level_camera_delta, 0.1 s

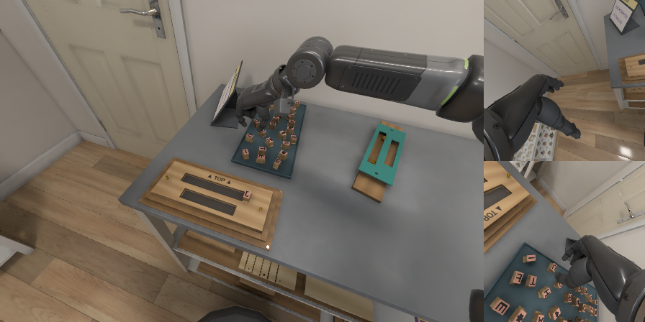R 44 331 423, 7 98 17, -92 0 38, 17, tips 15 24 124, 15 69 126, 7 44 73, -10 40 66, -22 39 60. L -380 128 113, 0 100 0, 20 0 -98, 96, tips 15 12 123, 21 -106 124, 4 -106 125, -13 -107 122, -28 -104 102. Base. Head -12 35. Camera 403, 4 75 66, 100 -5 0

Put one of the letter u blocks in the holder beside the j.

R501515510502509499501t500499500i500500500m500500500r500500500l500500499 L500499500 B500500500 E501499
